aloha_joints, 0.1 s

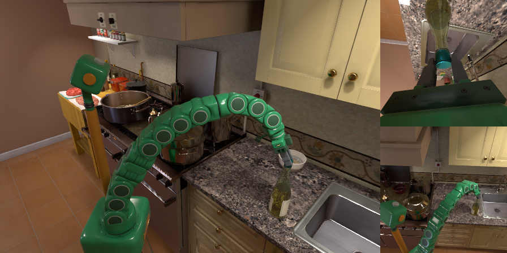R joints -11 12 1 11 -17 25 30, 831 41 317, 48 -17 -86, 35 94 0, 34. Camera 441 -810 928, -4 88 -47, 100 4 -1
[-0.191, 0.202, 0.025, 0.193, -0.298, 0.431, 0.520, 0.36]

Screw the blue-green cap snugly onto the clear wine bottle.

[-0.169, 0.216, -0.008, 0.177, -0.316, 0.458, 0.700, 0.00]
